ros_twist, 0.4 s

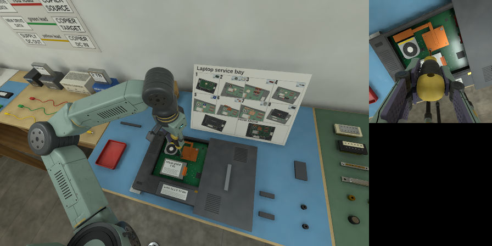R 575 -65 1058, 1 0 -100, -37 -93 0, 31. Base. Camera 342 -226 1562, 50 25 -83, 28 -95 -12

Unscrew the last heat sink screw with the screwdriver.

twist: {linear: {x: 0.000, y: 0.005, z: -0.003}, angular: {x: -0.02, y: -0.01, z: 2.03}}
gripper: {position: 0.000}
cmd_vel: {linear: {x: 0.000, y: 0.000}, angular: {z: 0.000}}
